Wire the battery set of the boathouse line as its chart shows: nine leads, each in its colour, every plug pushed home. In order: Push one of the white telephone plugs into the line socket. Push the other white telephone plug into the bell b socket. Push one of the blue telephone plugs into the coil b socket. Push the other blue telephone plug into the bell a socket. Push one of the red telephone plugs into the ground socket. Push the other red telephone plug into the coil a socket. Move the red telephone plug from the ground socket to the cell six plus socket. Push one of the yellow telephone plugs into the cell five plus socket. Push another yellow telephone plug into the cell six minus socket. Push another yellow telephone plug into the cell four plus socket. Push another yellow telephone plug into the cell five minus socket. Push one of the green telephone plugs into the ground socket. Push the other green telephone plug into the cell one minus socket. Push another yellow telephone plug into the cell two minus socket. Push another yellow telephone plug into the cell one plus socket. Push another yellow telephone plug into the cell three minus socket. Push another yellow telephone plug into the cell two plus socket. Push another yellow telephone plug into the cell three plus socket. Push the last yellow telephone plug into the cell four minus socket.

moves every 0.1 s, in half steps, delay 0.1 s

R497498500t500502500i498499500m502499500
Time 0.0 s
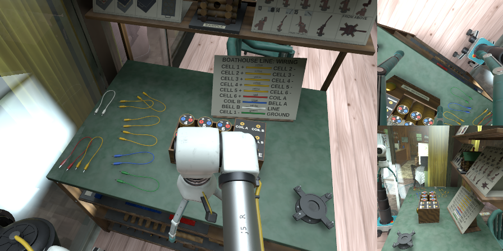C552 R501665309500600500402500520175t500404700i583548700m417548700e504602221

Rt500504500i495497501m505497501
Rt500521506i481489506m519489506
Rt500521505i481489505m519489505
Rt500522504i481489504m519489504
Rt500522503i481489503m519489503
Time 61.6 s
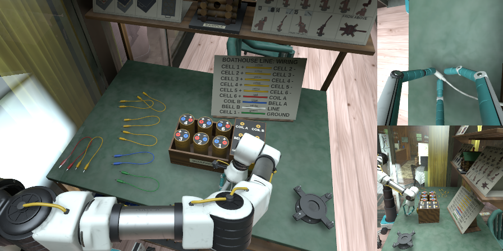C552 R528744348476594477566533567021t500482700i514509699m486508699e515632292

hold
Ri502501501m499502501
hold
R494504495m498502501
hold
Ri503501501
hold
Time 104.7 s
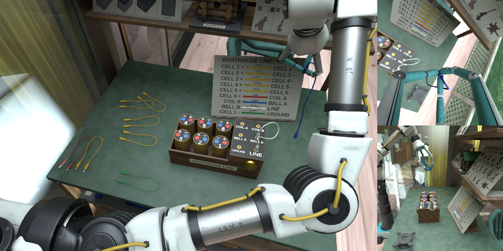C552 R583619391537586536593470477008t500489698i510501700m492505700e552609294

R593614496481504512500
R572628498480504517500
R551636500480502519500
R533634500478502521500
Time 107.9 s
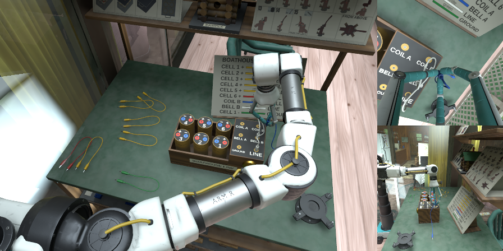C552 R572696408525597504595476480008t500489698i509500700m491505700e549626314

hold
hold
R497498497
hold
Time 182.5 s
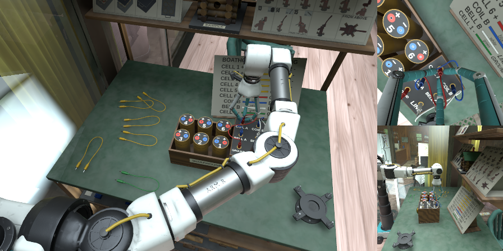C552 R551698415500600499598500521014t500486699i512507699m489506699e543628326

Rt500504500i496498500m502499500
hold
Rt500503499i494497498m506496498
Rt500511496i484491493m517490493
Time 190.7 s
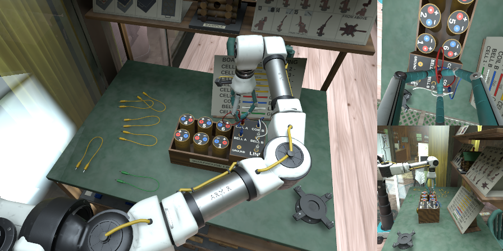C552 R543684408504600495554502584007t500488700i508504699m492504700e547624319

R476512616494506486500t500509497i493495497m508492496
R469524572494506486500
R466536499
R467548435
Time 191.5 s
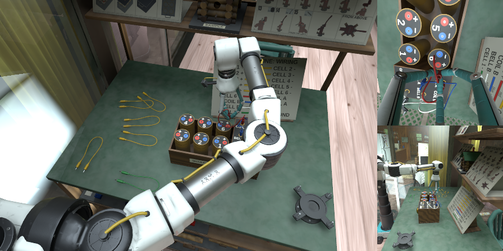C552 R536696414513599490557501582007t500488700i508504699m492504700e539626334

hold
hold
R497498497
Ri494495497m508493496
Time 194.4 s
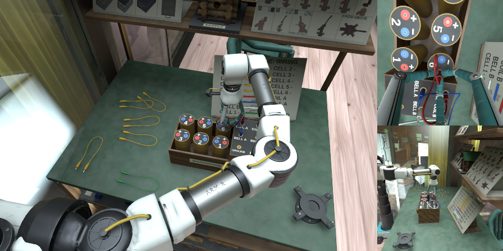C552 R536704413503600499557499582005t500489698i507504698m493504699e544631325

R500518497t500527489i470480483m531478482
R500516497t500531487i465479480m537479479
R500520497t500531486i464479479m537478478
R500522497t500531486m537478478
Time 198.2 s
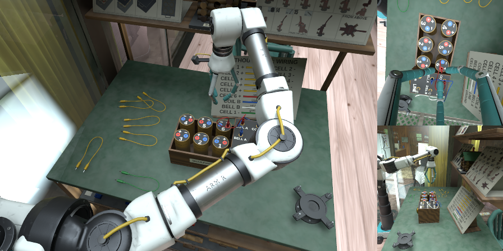C552 R520665411501600501555499583028t500480700i518510699m482511699e542617328

R346528482490492505500t500506499i494496499m506497499
R346528482490492505500t500499501i501501501m499500501
R348528480490492505500t500502499i496498499m504498499
R348528480490492505500t500507498i491495497m509495497e456502557
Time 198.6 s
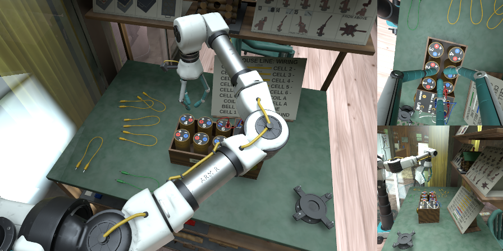C552 R495670408499600495551504586019t500484699i513507698m486508698e537619336

R346528482490492505500t500499501i502501501m499501501e452490556
R346528479490492505500i505503502e447494558
R346530479490492505500e438502562
R348534480490492508500t500499500
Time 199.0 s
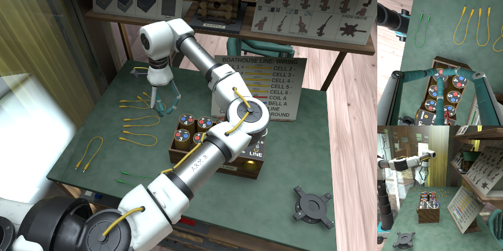C552 R470675404498599489547510588018t500484699i513508699m487508699e528618346

R352542481492492506500
R353550483492492506500
R359560482490492505500
R362568482490492505500
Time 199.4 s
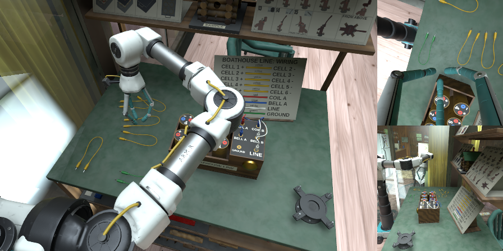C552 R445682401496599484542516589022t500483699i515509699m485509700e516621357

R363574484492492506500
R365576482492492506500
R365578482492492506500
R365578482492492506500
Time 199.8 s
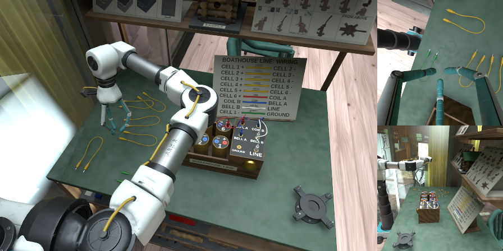C552 R422694398494597478537523590022t500483699i515509699m485509700e501629367

R365578482492494506500
R365578482492494506500
R366578483493494507500
R373584485493492507500
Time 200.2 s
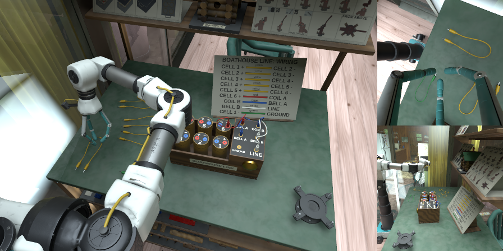C552 R400707395492596472533529590022t500483699i515509699m485509700e483638373

R399602486
R427618488497496503500e429560495
R460616493
R481596497
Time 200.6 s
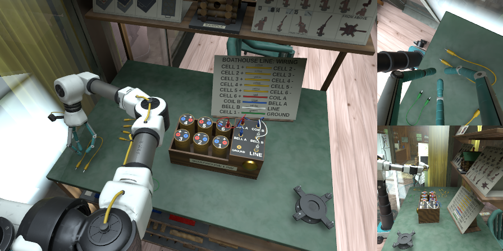C552 R381723393491594468529533590022t500483699i515509699m485509700e467648374

R494562497501500501500
hold
hold
hold
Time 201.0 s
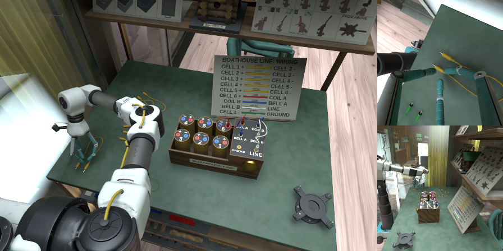C552 R379736393490594468528534590022t500483699i515509699m485509700e463654373

hold
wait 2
R500500500
hold
hold
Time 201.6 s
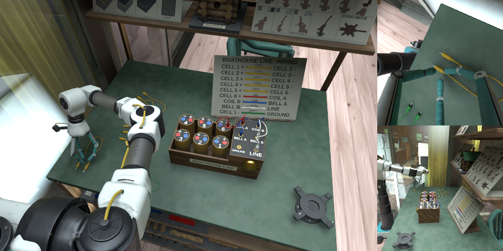C552 R379736393490594468528533590022t500483699i515509699m485509700e464654373

hold
R495518487500498500500
R493536478500496500500
R493544475
R495536485
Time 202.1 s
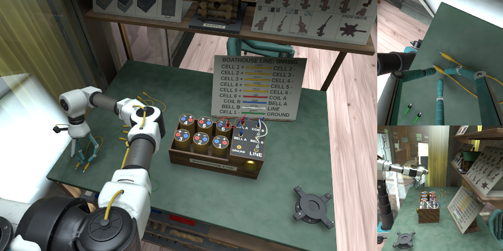C552 R379738391490594468528533590022t500483699i515509699m485509700e463655372

R495526493
R497520497
R497514497
R498508496
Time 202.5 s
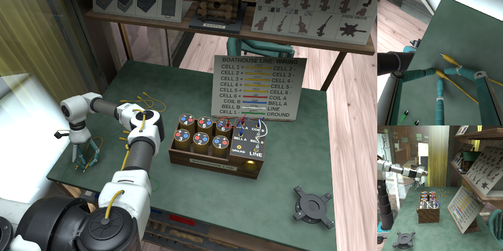C552 R379744390491594468527533590022t500483699i515509699m485509700e463658372

R498504493
R497504492
R497504492
Rm499500500
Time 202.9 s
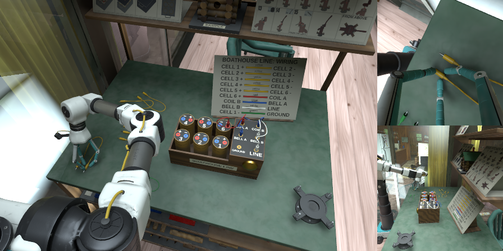C552 R379744389490594468527533590021t500483699i515509699m486508699e463658372

hold
hold
hold
Rt500500501i501500501m498501501
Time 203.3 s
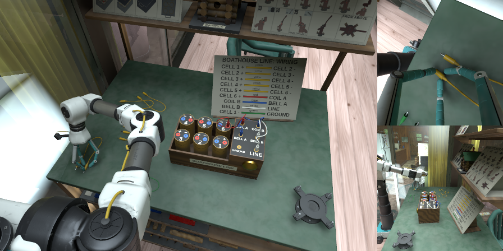C552 R379744389490594468527533590021t500483699i515509699m486508699e463658372

hold
hold
hold
Ri496498501m504498501
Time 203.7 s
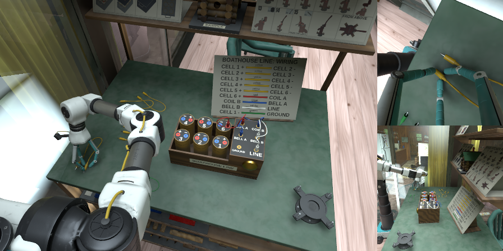C552 R378744389490594468527533590022t500482700i515508699m485509699e463658372

hold
hold
Ri495498500m505498500
Ri494498499m506498499
Rm506498499
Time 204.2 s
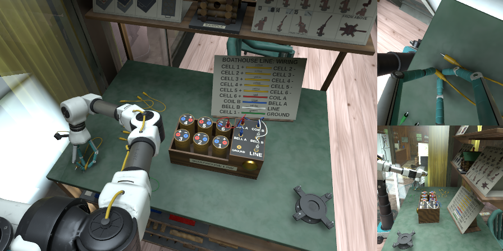C552 R379744389490594468527533590015t500482700i510505701m490506700e463658372

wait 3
Rt500505499i500501499m501500499
Rt500508498i501502499m500501499
Rt500510497i501503499m499502499
Ri500501499m500501499
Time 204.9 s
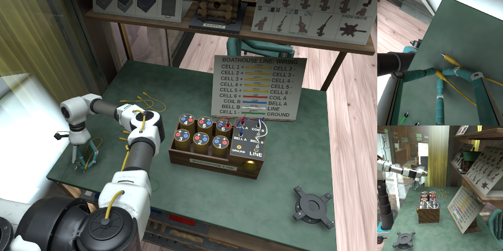C552 R378744389490594468527534590015t500484700i511507700m489507700e463658372

Ri498499499m501499499
Rt500502500i496497499m503497499
Rt500499501i495495499m505495498
Rt500496502i496496500m505496499
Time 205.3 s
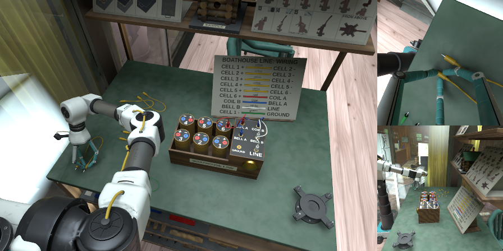C552 R378744389490594468527534590012t500488698i511507699m489506699e463658371

Rt500495502i496496500
Rt500495502i496498500m505499500
Ri495499499m505501500
Rt500496501i494501498m506503500
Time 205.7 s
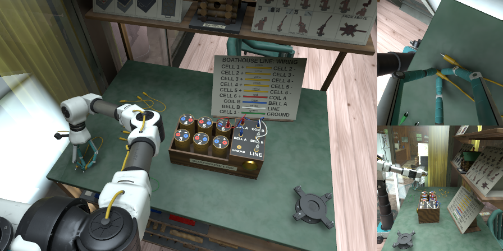C552 R379744389490594468527534590012t500484700i510504700m490504700e463658372

hold
hold
Rt500504499i499501500m501501499
R497494492511500497500t500508499m502500499
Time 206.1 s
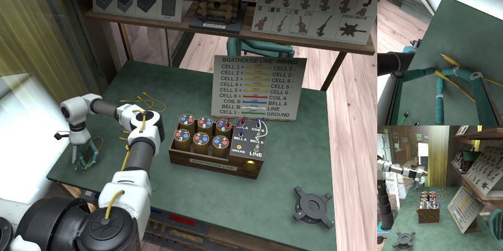C552 R379744389491594468527533590015t500481701i510505700m490505700e463658372

R494476483534500490500t500504499
R493464475556500483500t500505498i492496497m509496497
R490462469567498480500t500505497i487492494m513493495
R490472466571498478500t500506498i491495497m509495497
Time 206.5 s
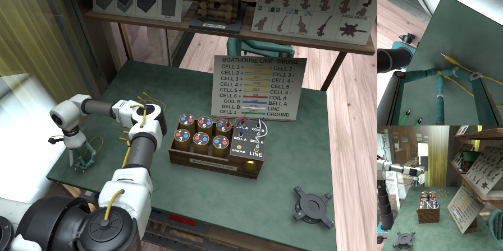C552 R378741388496599487528513595004t500487699i506503698m495503698e465653373

R489486468571500478500
R489496471571500478500t500500502i499502502m501501502
R489504471571500478500t500501502i498501502m502501502
R489508476560500482500t500502501i497500501m502500501
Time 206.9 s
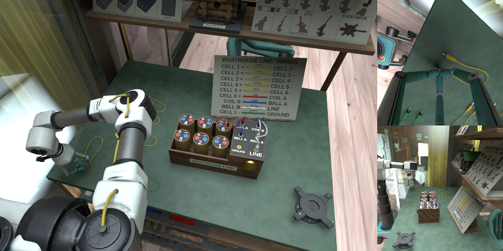C552 R378739386508596528527471592001t500490699i506502699m495502699e457640376

R492510485539500490500t500505500
R495510490t500505500
R498508487t500505500m503499499
R495506479t500504498i492496497m507496497e499516499
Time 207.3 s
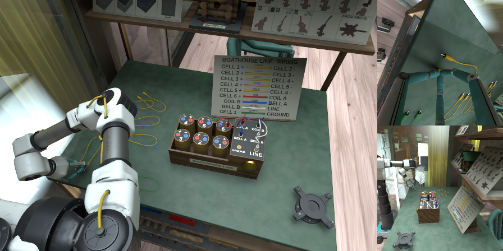C552 R377740384514587548524450583000t500493700i505503701m495503701e443637375

R493504475t500505497i491495496m508495496e500526497
R493502475t500505498m508495497e503530497
R493500478e501532496
R493496480m508496497e503524497
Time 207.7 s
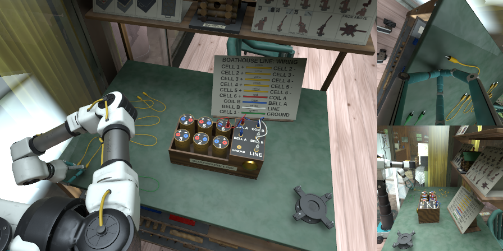C552 R376740381514587548524450583000t500494700i505502700m495502700e442640374

R495488485
R497474494493500502500
R500460500483500504500i492496497
R503452508473500508500m507496497
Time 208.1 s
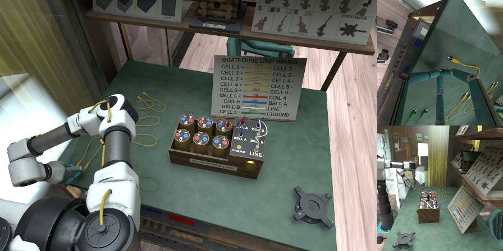C552 R375738379513588546524452584000t500494700i505502700m495502700e443642374

R503454511468500509500i493496497
R503466511472500510500
R500480506482500505500
hold
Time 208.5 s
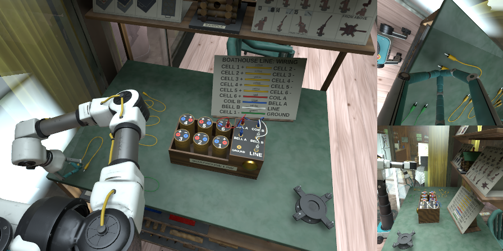C552 R376732380509594532526467591000t500494700i505502700m495502700e452639376

hold
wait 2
Rt500503498i495497497m505497497
Rt500495499i503501498m497501498
Rt500487500i512506499m488507499
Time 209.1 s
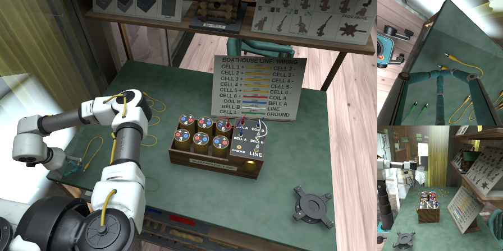C552 R376731380509595530526469591000t500494700i505502700m495502700e454639376

Rt500486500i514508500m485508500
Rm489507501
Rt500497500
hold
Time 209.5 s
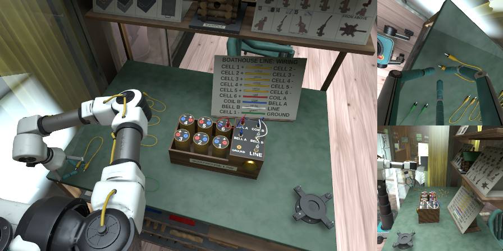C552 R376731380509595530526469591029t500479699i518510699m482510699e454639376

hold
Ri499500500m501500500
hold
R500500503494500503500
R502500513485500505500
R507502525473502508500
R512502538459500512500
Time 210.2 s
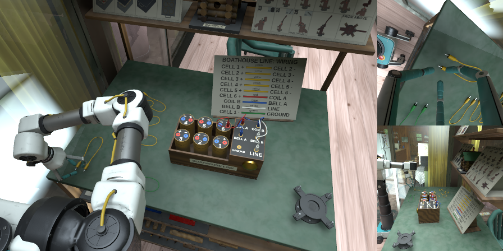C552 R376731380508596527527472592030t500479699i519510699m482511699e455640376

R513504545451500515500
R514504550446500518500
R514506550446502518500
R512506549447502517500
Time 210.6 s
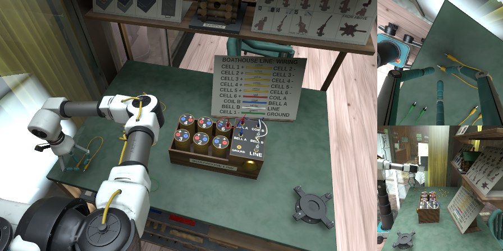C552 R378732385501600502528498596030t500479699i519510699m482511699e464645375

R510508542452500514500
R507506534462500512500
R504504520475500510500
R502502510487500505500
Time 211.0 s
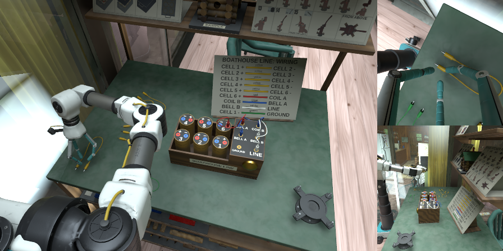C552 R379733391492596473528528592030t500479699i519510699m482511699e465653373

hold
hold
hold
R496508499t500502500i498499500m502498500
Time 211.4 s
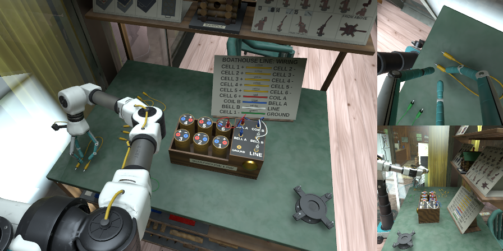C552 R380733392490594468527534590030t500479699i519510699m482511699e464654373

R497516500501502499500i497499499m503498499
R496516499t500507498i491495497m509495497
R497510500t500499500i500501500m501500500
Rt500504499i495497499m505497499
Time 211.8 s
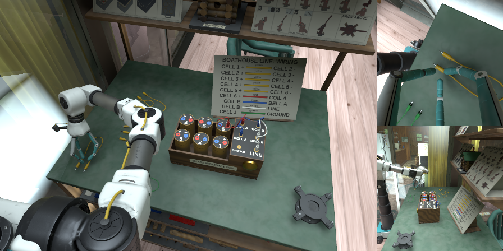C552 R380736392490594468528533590017t500484698i513507698m488507698e464655372

Rt500499501i502501502m497502502
Rt500503499i497498499m503498499
Rt500499501i503502501m497502501
Rt500495501i506503501m494503501
hold
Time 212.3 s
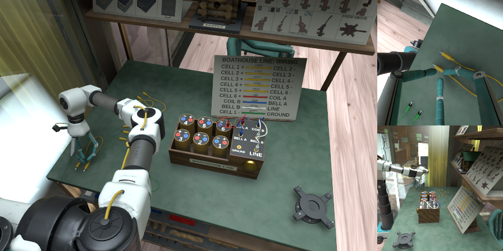C552 R380736393490594468528533590017t500484698i512507698m488507698e464655372

hold
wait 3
Rt500501500i499500500m501499500
Rt500505499i493496498m507496498
Rt500502500i498499500m502499500
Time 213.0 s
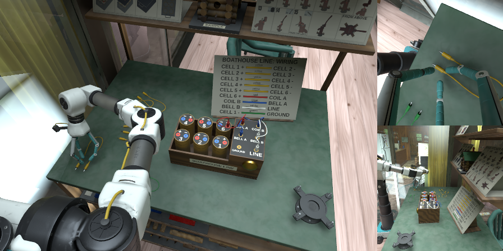C552 R380736393490594468528533590028t500480699i518510700m482510700e464655372

Rt500503499i497498499m503498499
Rt500507498i492495497m508495497
Rt500502500i498499500m502499500
Rt500504499i494497498m506497498
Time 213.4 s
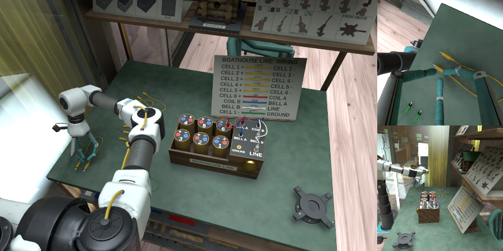C552 R380736393490594468528533590011t500487698i510506697m490505697e464655372

Rt500496502i505503503m494504503
Ri505503502m495503502
hold
hold
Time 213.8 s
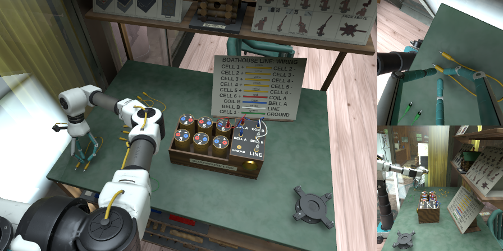C552 R380736393490594468528533590020t500483700i514508699m486508700e464655372

Rt500495500i504502500m496502500
hold
Rm497502500
hold
hold
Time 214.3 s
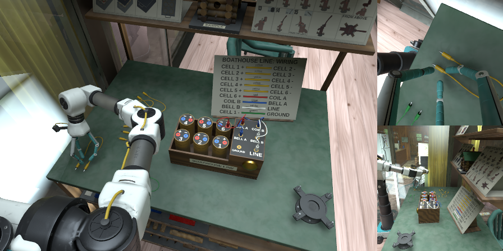C552 R380736393490594468528533590030t500478700i518510700m481511700e464655372

hold
Rt500502500i499499500m502499500
Rt500506498i493496498m507496498
Rt500503500i498499500m502499500
Rt500503499i497499499m503498499
Rt500507498i492496497m508495497
Rt500501500i498499500m502499500
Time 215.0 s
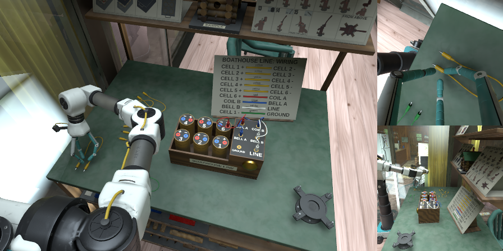C552 R380736393490594468528533590022t500482699i515508699m485508699e464655372

Rt500504499i494496498m506497498
Rt500496502i505503503m494503503
Ri505503502m495503502
hold
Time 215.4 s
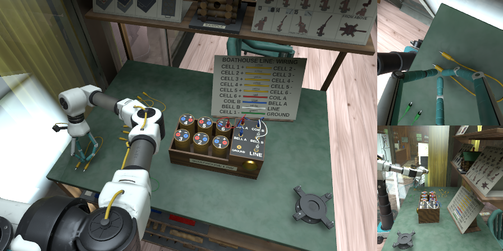C552 R380736393490594468528533590011t500486698i509505697m490505698e464655372

hold
hold
R494520486
R490538478
R490546478
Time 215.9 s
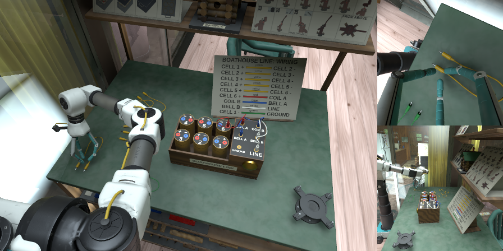C552 R379736392490594468528533590022t500483700i515509700m485509700e464656372

R494536489
R496526496
R497522497
R498514496
